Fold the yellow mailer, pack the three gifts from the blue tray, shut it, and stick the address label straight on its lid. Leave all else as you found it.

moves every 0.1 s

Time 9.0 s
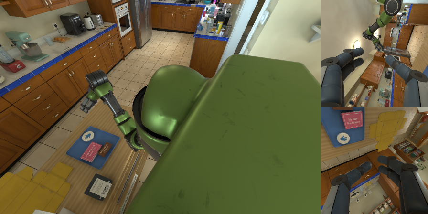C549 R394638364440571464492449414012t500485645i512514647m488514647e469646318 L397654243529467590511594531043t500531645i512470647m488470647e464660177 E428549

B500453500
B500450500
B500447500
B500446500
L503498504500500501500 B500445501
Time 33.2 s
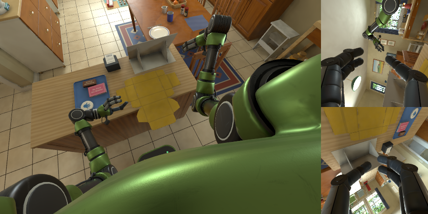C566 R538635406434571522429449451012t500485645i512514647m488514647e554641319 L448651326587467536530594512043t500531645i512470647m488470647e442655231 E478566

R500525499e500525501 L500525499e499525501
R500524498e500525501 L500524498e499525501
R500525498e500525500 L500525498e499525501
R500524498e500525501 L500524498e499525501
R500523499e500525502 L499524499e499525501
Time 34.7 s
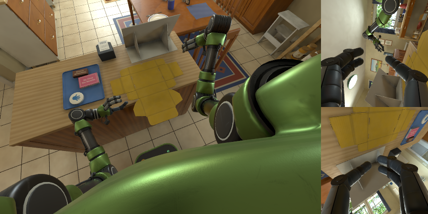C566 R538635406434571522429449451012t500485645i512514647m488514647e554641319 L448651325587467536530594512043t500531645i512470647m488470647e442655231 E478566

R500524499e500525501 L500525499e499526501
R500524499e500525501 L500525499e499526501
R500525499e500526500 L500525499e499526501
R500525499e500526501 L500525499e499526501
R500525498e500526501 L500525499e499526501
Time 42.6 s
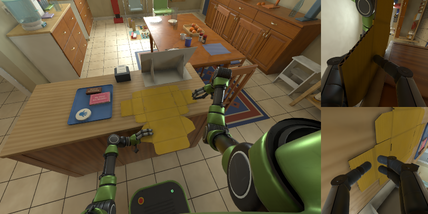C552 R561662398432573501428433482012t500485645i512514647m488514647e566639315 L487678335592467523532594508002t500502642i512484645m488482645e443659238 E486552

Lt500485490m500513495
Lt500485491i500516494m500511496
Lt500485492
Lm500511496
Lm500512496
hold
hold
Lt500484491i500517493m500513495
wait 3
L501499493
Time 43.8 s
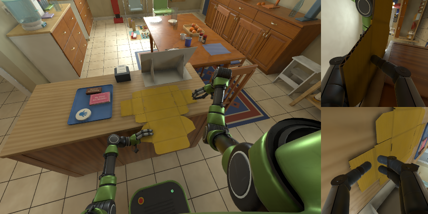C552 R561662398432573501428433482012t500485645i512514647m488514647e566639315 L487678335592467523532595508000t500500642i512486645m488485644e443659238 E486552

L504499484
L506499475
L508499470t500485492
L508499469
L508499469500499500500
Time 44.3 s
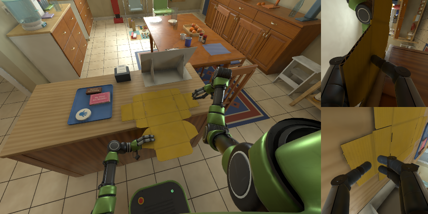C552 R561662398432573501428433482012t500485645i512514647m488514647e566639315 L490678325592468523531595508000t500500642i512485645m488485644e445659228 E486552

L506500475
L504500484m500514494
L501499493501500499500
hold
hold
hold
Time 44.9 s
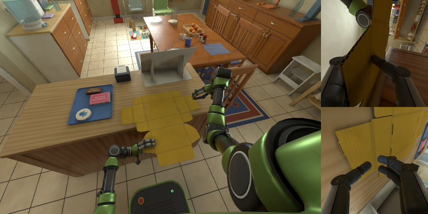C552 R561662398432573501428433482012t500485645i512514647m488514647e566639315 L491678320591468524531595508000t500500642i512485645m488485644e446659221 E486552

R499511501500499500500 L501500499
R499523502500498500500
R498528502 L502500500500499500500t500486492i500518492
R499525501 L502498500499499499500
R499521500 L501489500493499498500
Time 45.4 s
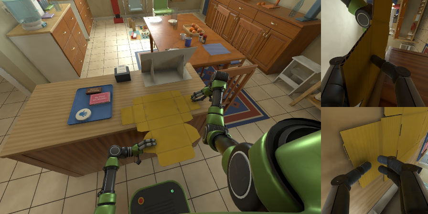C552 R561671399432573499428433481011t500486645i512514647m488514647e566639314 L492678320591468525531595508000t500500642i512486645m488485644e446659221 E486552

R499518499 L500479500486500496500
R498515498t500494502 L500472502481500495500
Rt500490504 L499470504479500494500t500487493m500515493
Rt500486506 L498469506479500494500
Rt500482508 L498469508479500493500
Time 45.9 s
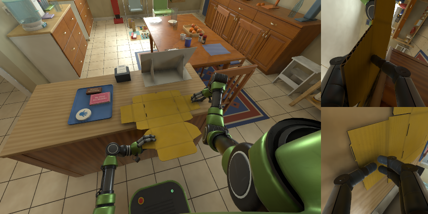C552 R562674400432573500428434480001t500496640i512514647m488514647e566639315 L492667322589469534538591483000t500500642i512486645m488485644e446659221 E486552

Rt500479508 L498470511479500493500
Rt500477509 L497471513479500493500
Rt500475509 L497472515479500493500
Rt500473509 L497473517479500493500
Rt500471509 L496474519478500493500
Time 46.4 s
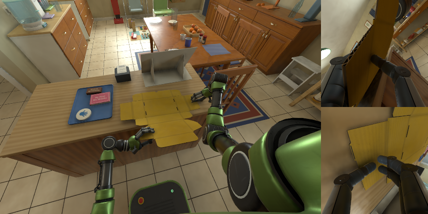C552 R562673401432574501428434480003t500494642i512514647m488514647e566639316 L490655327586473543546577456000t500500642i512486645m488485644e446659226 E486552

Rt500469509 L496475520478500493500
Rt500468508 L496477522478500494500
Rt500466508 L495478523479500494500
Rt500465507 L495480525479500493500
Rt500464507 L495482526479499493500t500487494m500516492
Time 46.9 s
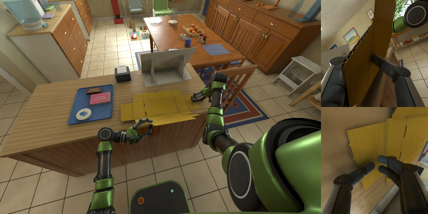C552 R562672401432574501428434480005t500492643i512514647m488514647e566639316 L488645336584481551552555434000t500500642i512486645m488485644e444659236 E486552

Rt500463507 L494484528478499493500
Rt500462507 L494485529478499494500
Rt500462506 L494487530478500494500
Rt500461506 L494489531479499494500
L494492531479499494500
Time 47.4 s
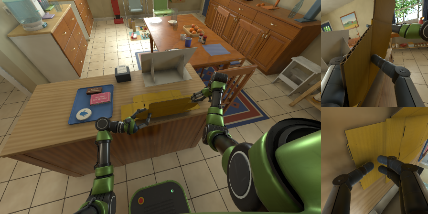C552 R562672401432574501428434480007t500490643i512514647m488514647e566639316 L485639348583491555556526421000t500500643i512486645m488485644e443658248 E486552

L494494532480499494500
L495497532481499495500
L495499533482499495500
L495501533482499495500
L495503533481498495500
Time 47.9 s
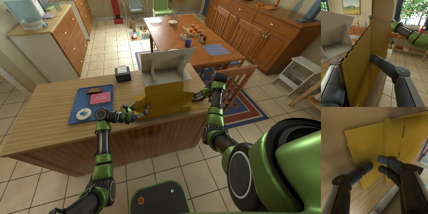C552 R562672401432574501428434480008t500489644i512514647m488514647e566639316 L481637360582500557557498418000t500500643i512486645m488486644e440655260 E486552

L496506533481498496500
L495509532481497496500
L495512531481497496500
L495515531481497496500
L496518530481497497500
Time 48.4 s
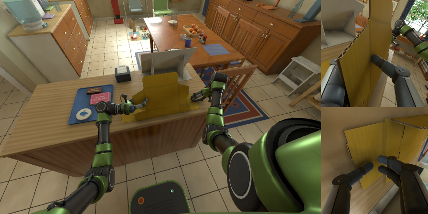C552 R561672401432574501428434480007t500490644i512514647m488514647e566639316 L478639373581509558558472423000t500500643i512485646m488486644e438650271 E486552

L496520528480498497500t500488494i500520491
L496523526480498497500
L496525525480498497500t500481488i500517493m500512496
L496526523480497497500
L497525521482497497500
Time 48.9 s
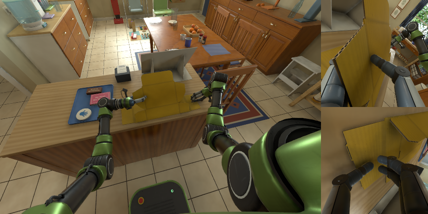C552 R562672401432574500428434480007t500490644i512514647m488514647e566639316 L475646384581521555557449435000t500500642i512483646m488487644e436645281 E486552

L498518515487498499500t500483488i500520491
hold
L501507503497499501500
hold
hold
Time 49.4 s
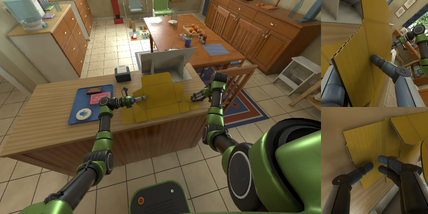C552 R561672401432574500428434480007t500490644i512514647m488514647e566639316 L474650388581525553556441442000t500500642i512483646m488488644e435642284 E486552

R498496497
R496478495500500500500
R488465486504502496500
R480461477508504493500t500475502
R475466471510505491500t500493500 L501501497t500483490
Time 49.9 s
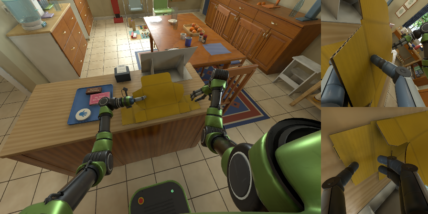C552 R557662395435576505425437479042t500455650i512514647m488514647e563642311 L474650387581525553556440443000t500500642i512483646m488488644e435642282 E486552

R475473472510505492500t500522498
R477481475510504493500t500529497
R476485478509504493500t500524496
R466488476509504493500t500512497
R453490474509503493500 L500504500
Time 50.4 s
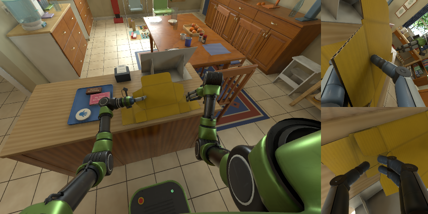C552 R547654385446582521416451477014t500483646i512514647m488514647e555649300 L474650387581525553557441443000t500500642i512483646m488488644e435643282 E486552

R442496476507502495500 L499508503495499500500
R438504481504501498500 L498512507489499499500
R445515490500500500500 L497515509486499498500
R457524497497500501500 L498515508487499498500
R473530503 L498514507489499499500
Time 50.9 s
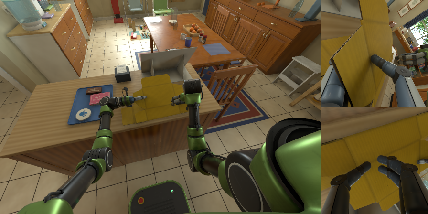C552 R523657379450583526414456476013t500484646i512514647m488514647e547653291 L473654390581530550555431452000t500501642i512483646m488488644e434640286 E486552

R485532505 L499511505492498500500
R494529505 L500505500497498501500
R498525504 L502500495503499503500
R498520503 L503497491511500504500
Rt500490505 L504496489516500505500
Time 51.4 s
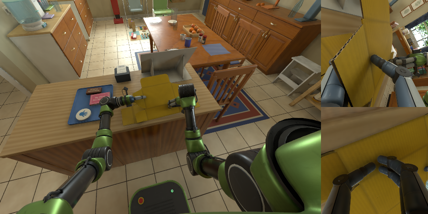C552 R520665381450582526414455476004t500494641i512514647m488516646e546654289 L473654391580531551556431453000t500500642i512483646m488488644e434640287 E486552

R496514502t500487506 L503500491513500504500t500484491m500512494
Rt500484507m500497500 L503503495506500503500
Rt500482508m500497501 L502506499498501500500
Rt500480509 L501509502491501499500
Rt500478509m500496500 L500510504488501498500
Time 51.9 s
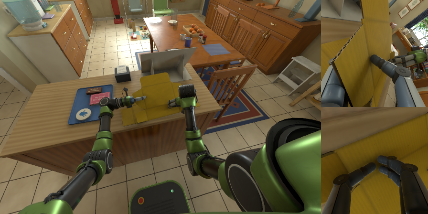C552 R520666382449582527414455476003t500494641i512514647m488515647e546654289 L473653390580529553557436448000t500500642i512483646m488487644e435642285 E486552

Rt500476509 L500511505486500497500
Rt500474509 L500513506484500496500
Rt500472509 L500514507482500496500
Rt500470509m500501500 L500512505486501498500
Rt500469509
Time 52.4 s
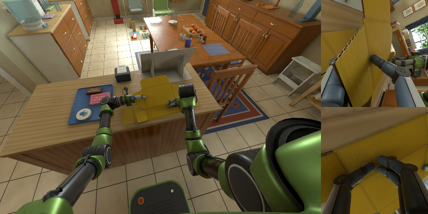C552 R520666382450582527414455476003t500493643i512514647m488512647e546654289 L473657392582534546553423464000t500500642i512484646m488487644e434638290 E486552

Rt500468508 L501505501496500500500
Rt500467508
Rt500467507
Rt500466507
Rt500465507 Lt500485491m500513493
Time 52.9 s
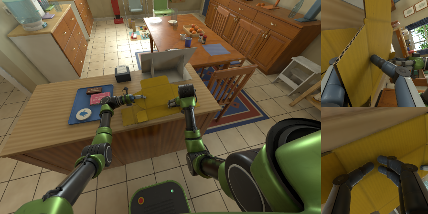C552 R519665382450582527414455476006t500491643i512514647m488514647e546654289 L473657393582535545552422466000t500500642i512484646m488487644e434637290 E486552

hold
Rt500465507
Rt500464506
hold
Rt500463506
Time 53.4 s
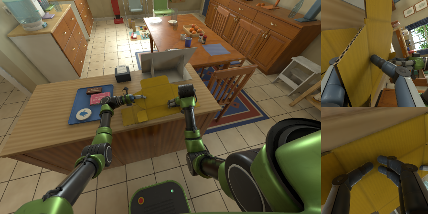C552 R519665382449582527414455476008t500489644i512514647m488514647e546654289 L473657393582535545552422466000t500500642i512484646m488487644e434637290 E486552

hold
hold
hold
Lt500486492m500514493
hold
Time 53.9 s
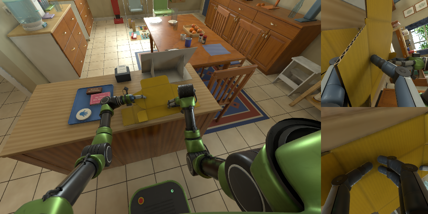C552 R519665382449582527414455476009t500488644i512514647m488514647e546654289 L473657393582535545552422466000t500500642i512484646m488487644e434637290 E486552

hold
hold
hold
hold
hold
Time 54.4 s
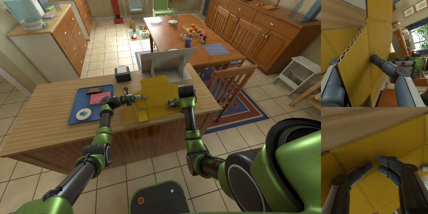C552 R519666382449582527414455476009t500488644i512514647m488514647e546654289 L473657393582535545552422466000t500500642i512484646m488487644e434637290 E486552

hold
hold
hold
hold
Lm500515492
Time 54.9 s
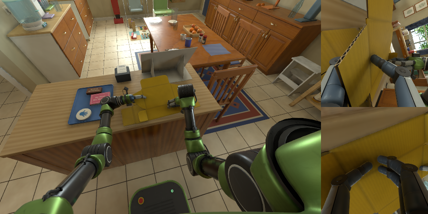C552 R519666382449582527414455476009t500487644i512514647m488514647e546654289 L473657393582535545552422466000t500500642i512485646m488486644e434637290 E486552

hold
hold
hold
hold
hold
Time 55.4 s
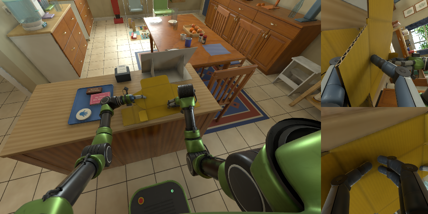C552 R519666382449582527414455476010t500487644i512514647m488514647e546654289 L473657393582535545552422466000t500500642i512485646m488486644e434638290 E486552

hold
hold
hold
Lt500487493i500518492m500516492
Rt500466505
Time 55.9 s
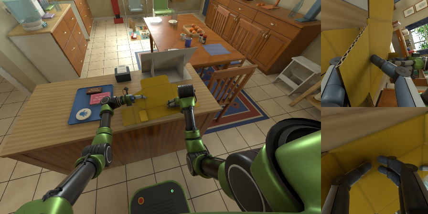C552 R519666382449582527414455475011t500486645i512514647m488514647e546654289 L473657392582535545552422466000t500500642i512485645m488486644e434638290 E486552

L502502499
hold
hold
hold
Rt500468505
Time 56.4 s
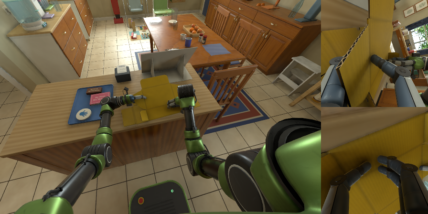C552 R519666382449582527414455475012t500485645i512514647m488514647e546654289 L473658392582535545552422466000t500500642i512485645m488486644e434638290 E486552

hold
Rt500469505
hold
hold
Rt500470505 Lm500517491
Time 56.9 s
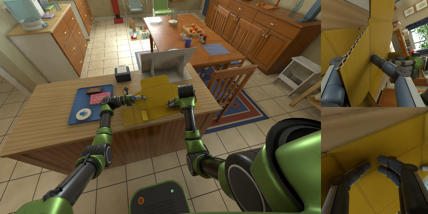C552 R519666382449582526414455475013t500484645i512514647m488514647e546654289 L473658392582535545552422466000t500500642i512485645m488486644e434638289 E486552

hold
Rt500471504
hold
Rt500472504
hold
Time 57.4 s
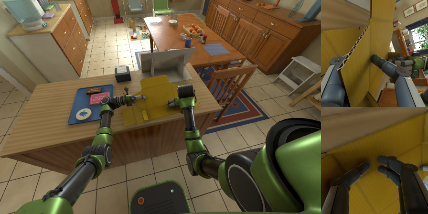C552 R519666382449582526414455476013t500483646i512514647m488514647e546654289 L473658392582535545552422466000t500500642i512485645m488486644e434638289 E486552

Rt500473504
hold
hold
Rt500474504
hold
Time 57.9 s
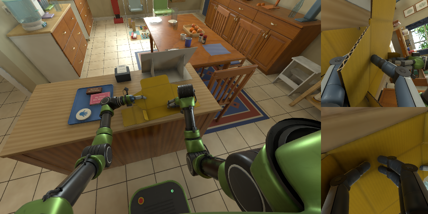C552 R519666382449582526414455476013t500483646i512514647m488514647e546654289 L473658392582535545552422466000t500500642i512485645m488486644e434638289 E486552

Lt500487494i500516493m500518490
Rt500475505
hold
hold
Rt500476504
hold
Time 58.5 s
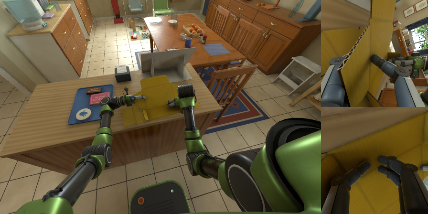C552 R519666382449582526414455476013t500484646i512514647m488514647e546654289 L473658392582535545552422466000t500500643i512485645m488486644e434638289 E486552

hold
Rt500477504
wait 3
Rt500478504
hold
Rt500478503 Lm500519489
R503502498
R505484494t500478504
R513468490500500500500t500480504
R528459487503499500500t500493501
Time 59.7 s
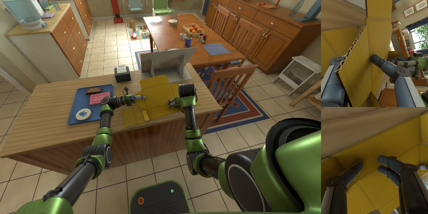C552 R520662379450583526414455477031t500466650i512514647m488514647e546654289 L473658392582535545552422466000t500500643i512485645m488487644e434638288 E486552

R544461487505499500500t500512498
R557471492505499499500t500518496
R563483501502500499500t500516497 L500499497501500501500
R565493511498501500500t500509498 L501495496504501502500
R565501518495501500500 L501492494507501502500
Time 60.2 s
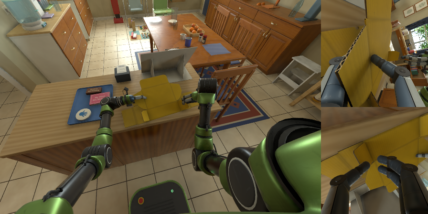C552 R543651379450582529414456474014t500483646i512514647m488514647e553653292 L473657391582535545552422465000t500500643i512485645m488487644e434638288 E486552

R563505524495501500500 L502489492509501503500
R556508531 L502489491509501503500
R543513542499500500500 L502488490510501503500
R529514544 L502488490510501502500
R514510531 L502488489510501502500
